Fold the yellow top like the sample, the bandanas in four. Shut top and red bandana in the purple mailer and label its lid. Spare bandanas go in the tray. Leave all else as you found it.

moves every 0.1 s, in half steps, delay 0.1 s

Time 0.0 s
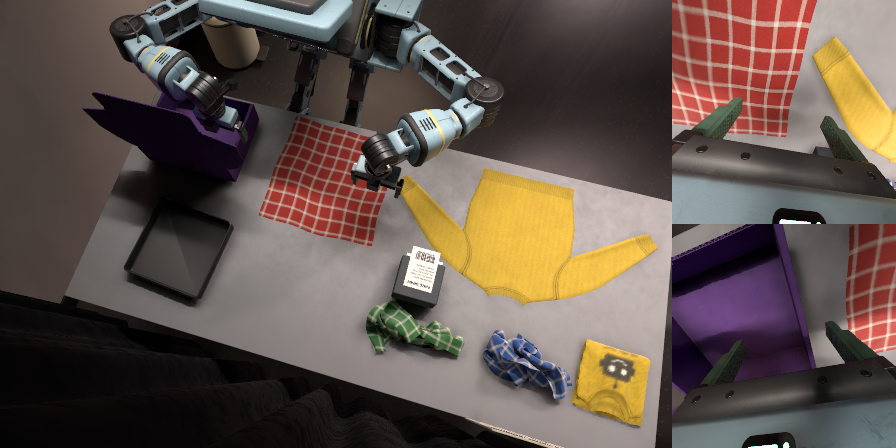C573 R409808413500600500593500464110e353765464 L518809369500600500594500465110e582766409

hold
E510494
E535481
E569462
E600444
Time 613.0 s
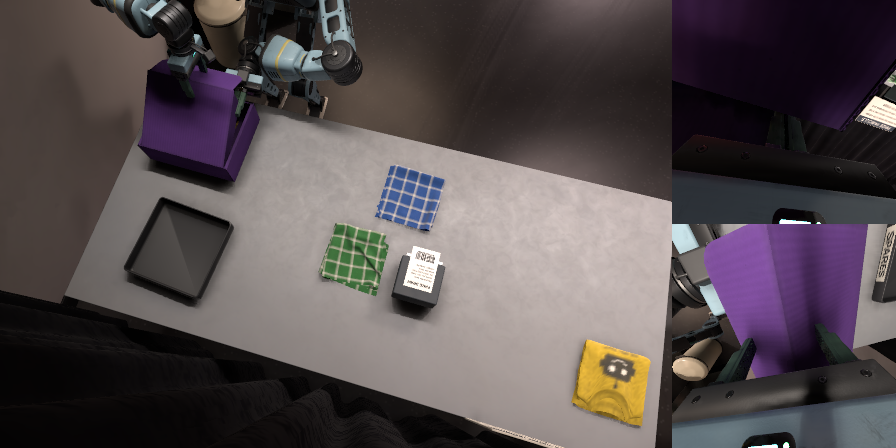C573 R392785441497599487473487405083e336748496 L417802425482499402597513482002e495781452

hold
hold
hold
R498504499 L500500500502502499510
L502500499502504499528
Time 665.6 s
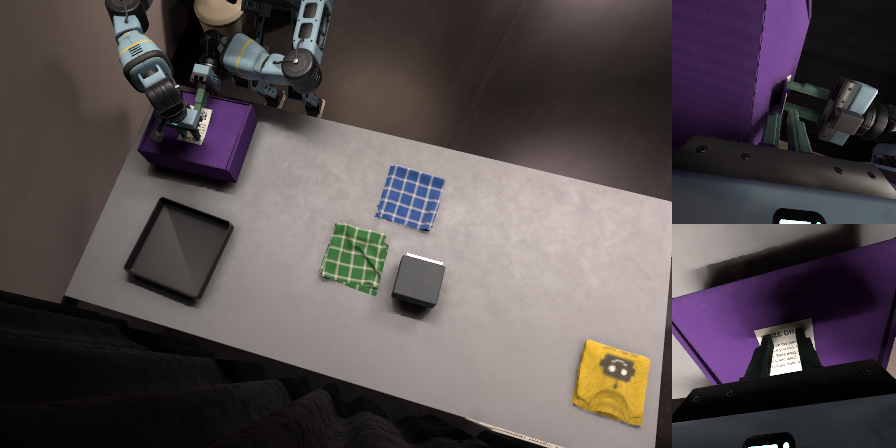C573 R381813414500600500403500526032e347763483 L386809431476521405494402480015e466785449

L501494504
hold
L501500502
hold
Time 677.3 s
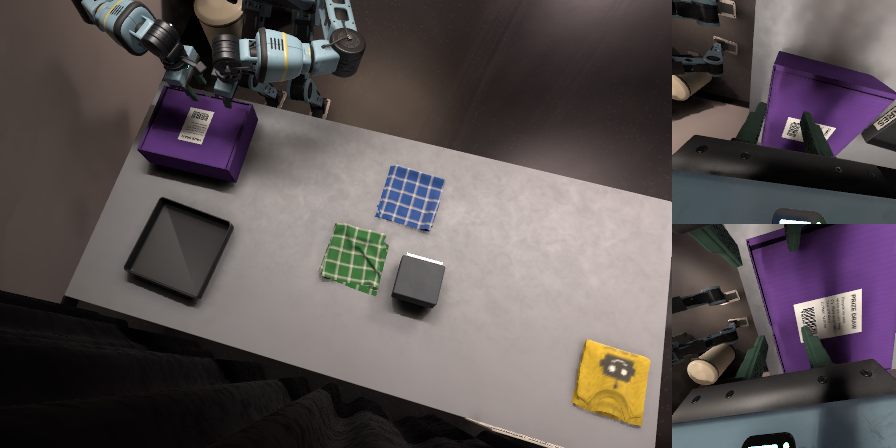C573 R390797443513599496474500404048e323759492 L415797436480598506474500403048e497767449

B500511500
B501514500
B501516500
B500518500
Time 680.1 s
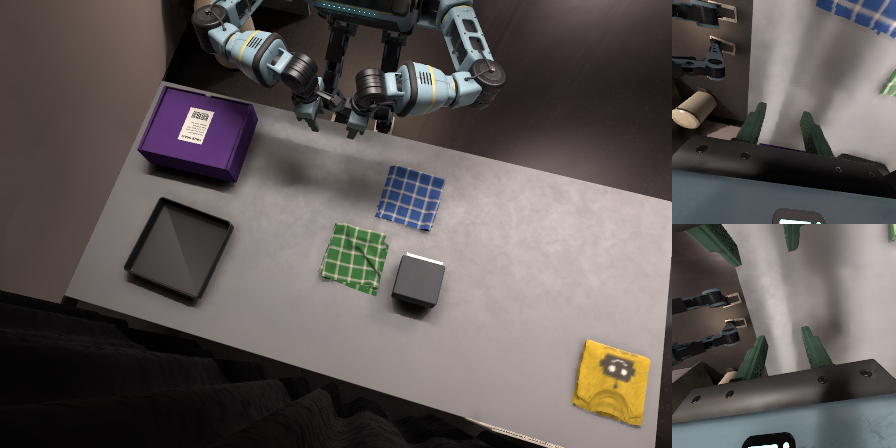C573 R479798415513599496474500403048e410759465 L505797409480598506474500403048e584767423

B500539500
B501538500
B501537500
B501535500
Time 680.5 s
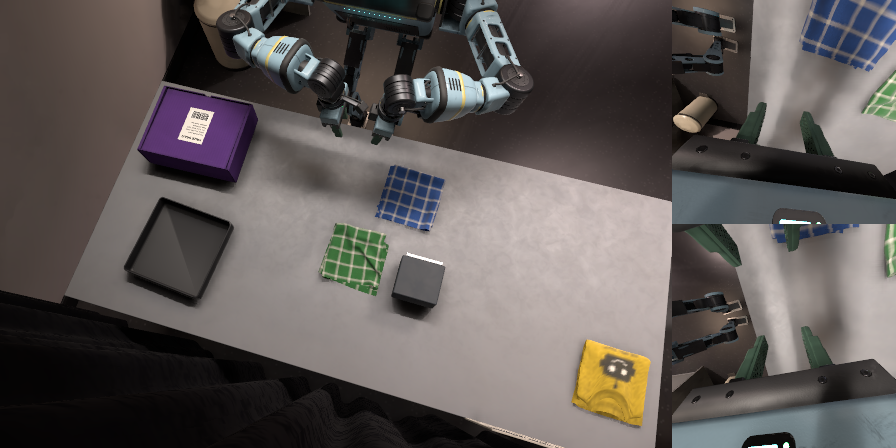C573 R495797411513599496474500403048e426759460 L521797404480598506474500403048e600767418

B501534500
B501533500
B500532500
B500531500
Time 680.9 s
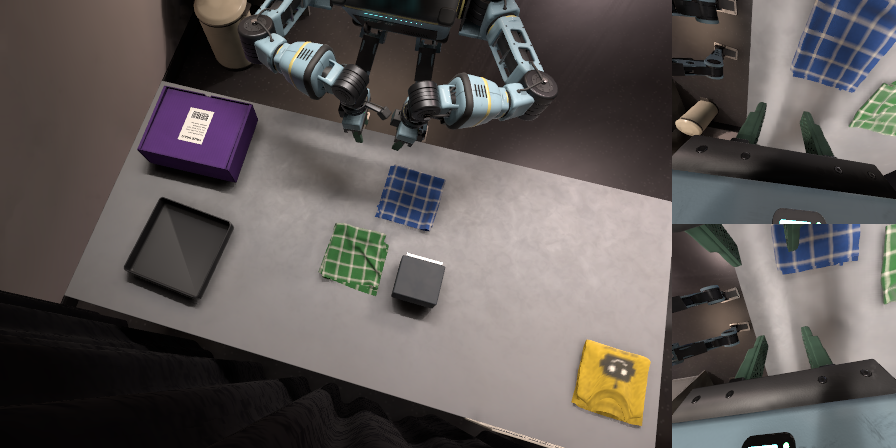C573 R509798406513599496474500403048e441759456 L535797400480598506474500403048e615767414

B500529500
B501527500
B501525500
B501523500
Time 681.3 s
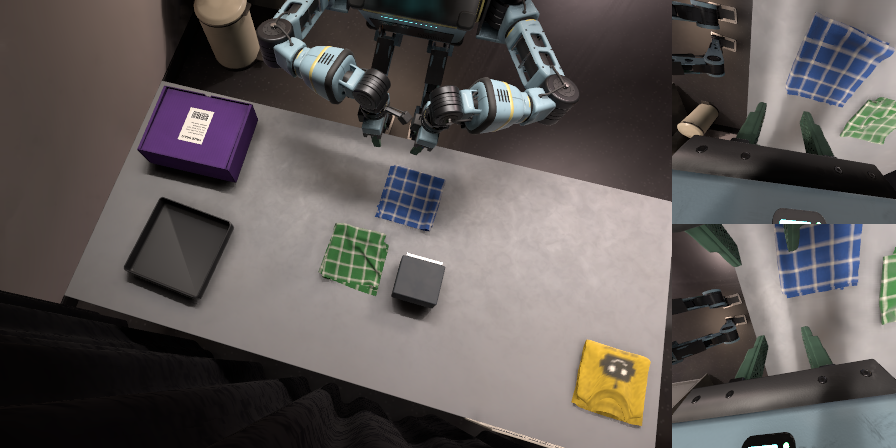C573 R521797403513599496474500403048e453759452 L547797396480598506474500403048e627767411

B500521501
B500519501
B500517500
B500515500
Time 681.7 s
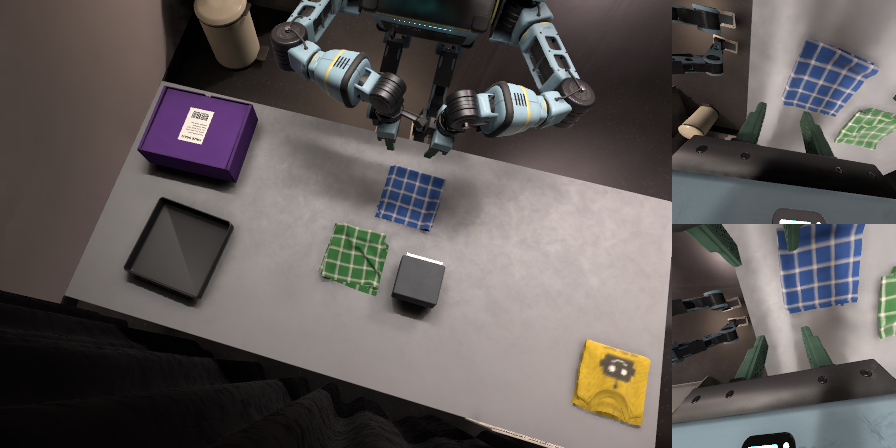C573 R530797400513599496474500403048e462759449 L555797394480598506475500403048e636767408

B500513500
B501511500
B501509500
B500506500
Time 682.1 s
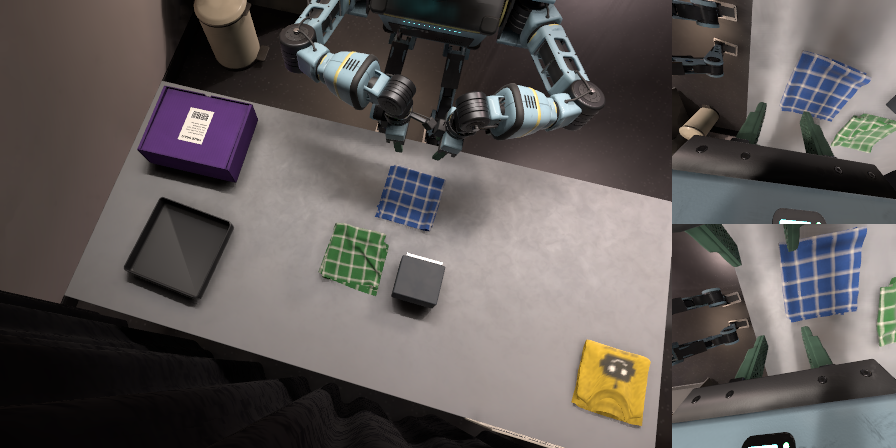C573 R535797399513599496474500403048e468759448 L560797392480598505475500403048e642767406

B500504500
hold
hold
hold
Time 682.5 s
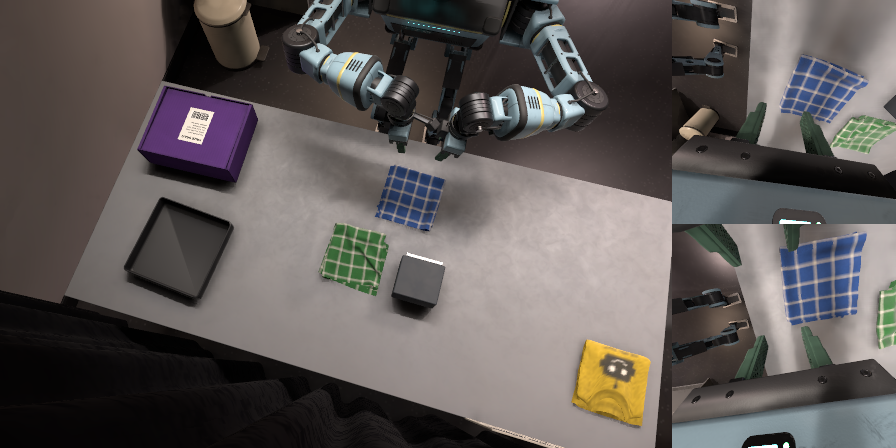C573 R536797398513599496474500403048e469759447 L562797392480598506475500403048e644767406

hold
hold
R502512499500502500503 L501514498500502500503
R504528501500504500504 L503530495500504500500
R508546500501508498500 L506548492502508499500
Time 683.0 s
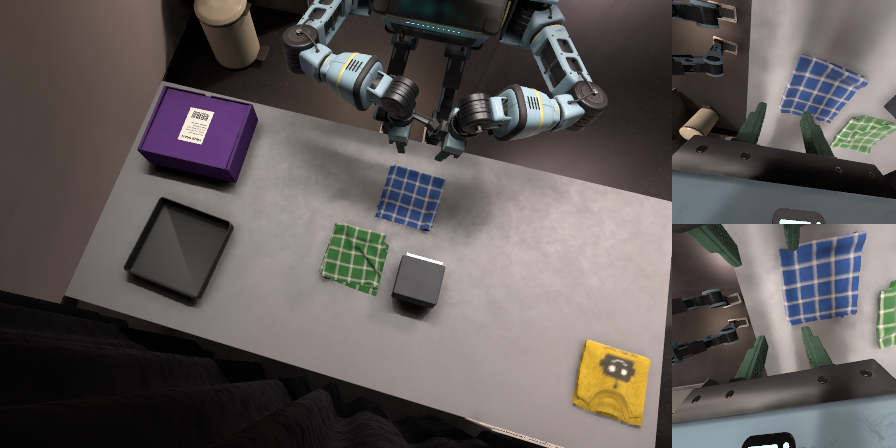C573 R536798398513599496474500404051e469759447 L562798391480598506474500403048e644767406

R510556499501510498500 L506560492502510499500
R508566500501510498500 L504570491500510500500
R506568500501510498503 L503572489500510500504
R503570497501508498500 L499572490502510501500e504532501
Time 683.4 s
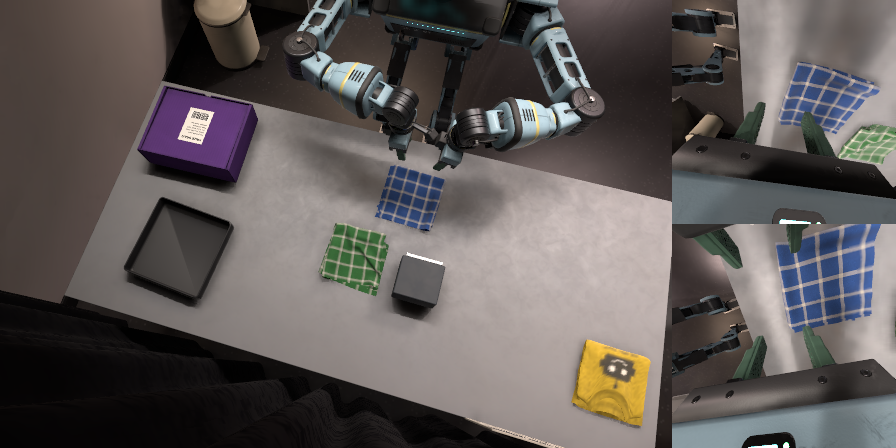C573 R538810398514599496467501405052e469766446 L563810390481598508468501405051e645774405

R501570496499506498500 L497572490
R498570494500504500500 L497572490500502500500
R496566493 L497566490
R498554494 L498552494
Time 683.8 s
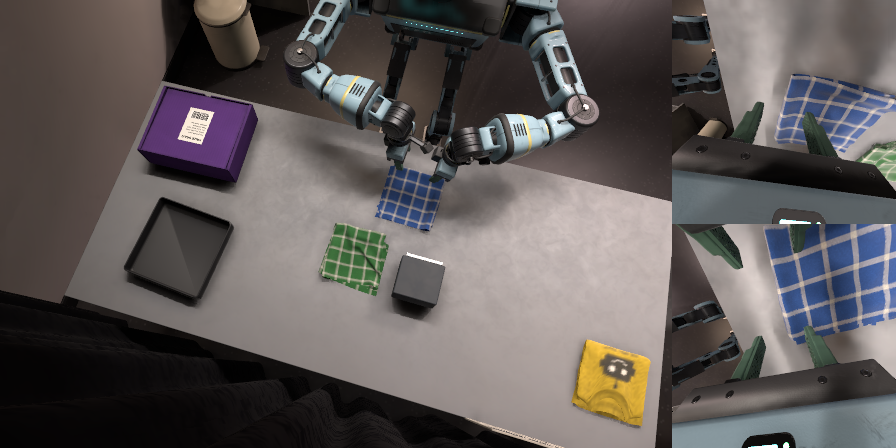C573 R538825397515599496463502407055e468774446 L563826387481598510463502407055e645782406

R499536498 L499536498
R500518500 L500518500
L501506502
hold
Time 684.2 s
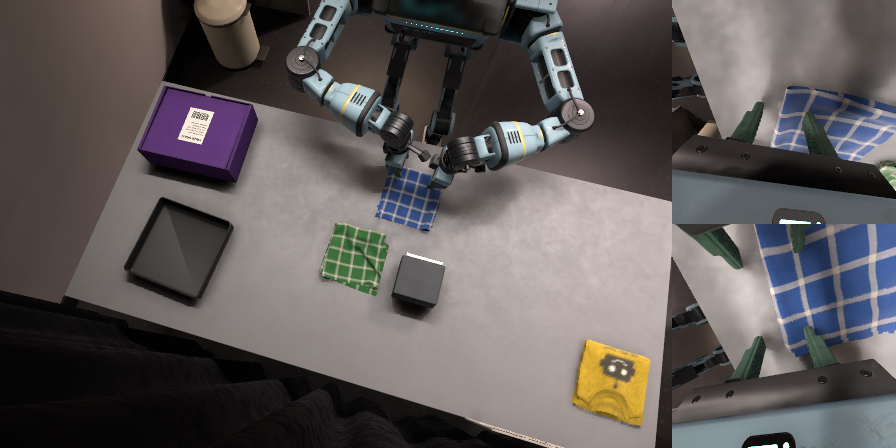C573 R538834397515599496463502407055e468779446 L562834387481598510463502407055e645786406

hold
L500500500
L500502500
R500502500
L498504501
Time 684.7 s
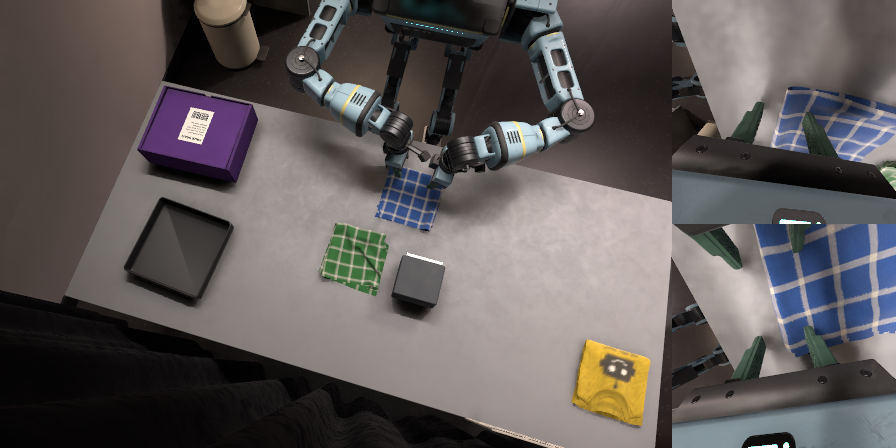C573 R538834397515599496463502407055e468779446 L562835387481598509463502407055e645786406

L498504501
R502502499 L498504501
L500504500
L500504500
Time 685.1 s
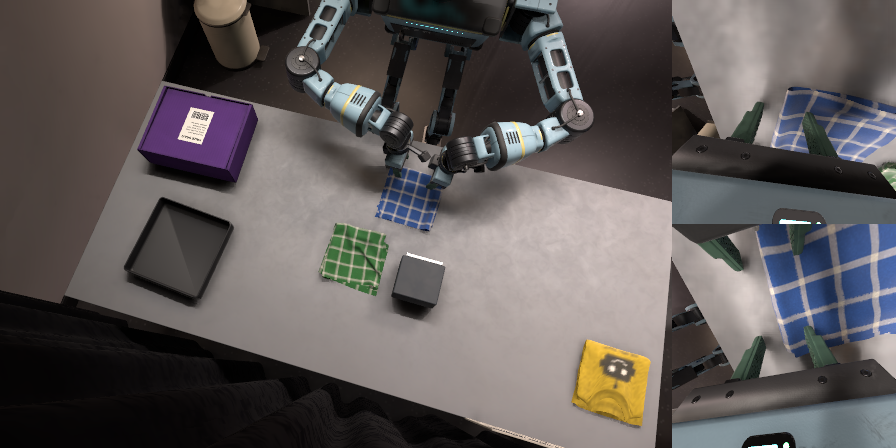C573 R538835397515599496463502407055e468779446 L562835387481598509463502407055e645787406

L500504500
R500502500
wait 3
R499502498
L500504500
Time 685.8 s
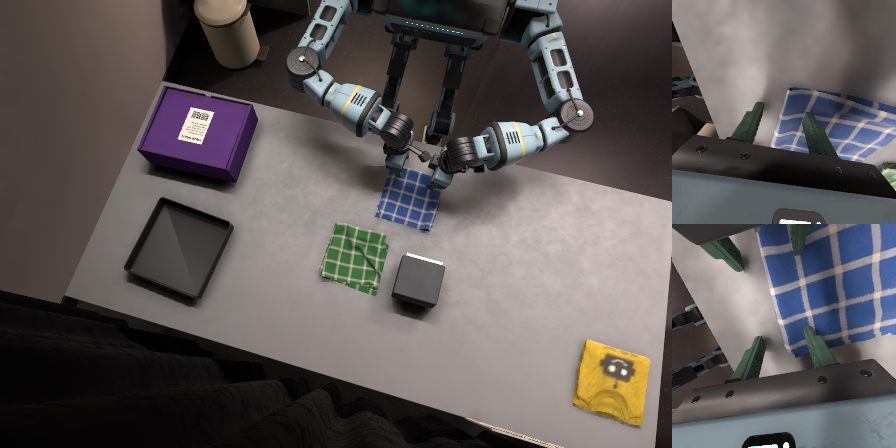C573 R538835397515599496463502407055e468779445 L562836387481598509463501407055e645787406

R500502500
R500502500
R500504500
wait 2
L498506501
R501504502500498500500 L499504504
R502504508500496500500 L503504512502496499500
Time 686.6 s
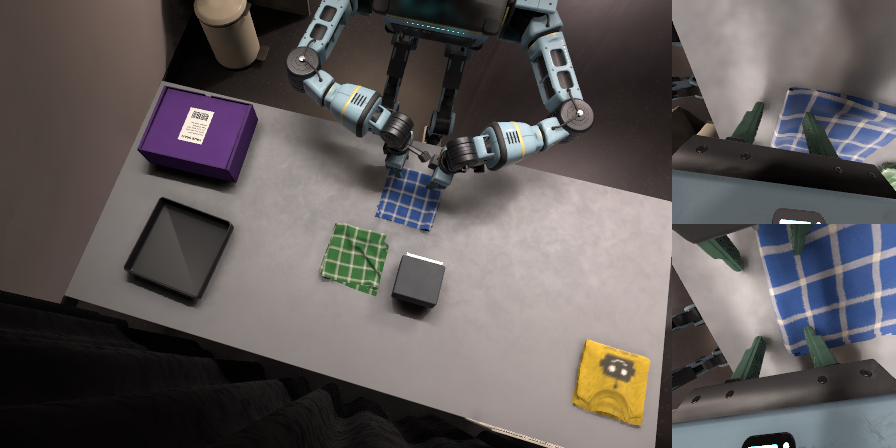C573 R538835397515599495463501407055e468779445 L562836387481598509463501407055e645787406

R503502512502494499500 L505504517502494499500
R504502513502494499500 L507504517502494499500
R504504513502494499500 L505504517502494499500
R503504512502494499500 L505504519502494499500
